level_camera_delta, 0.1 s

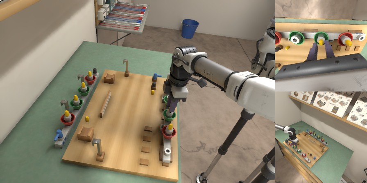R 177 529 557, -1 100 0, 11 0 -99, 24. Base. Camera 652, 6 64 77, 100 -9 0

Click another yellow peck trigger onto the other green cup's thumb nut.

R472478499500500500505
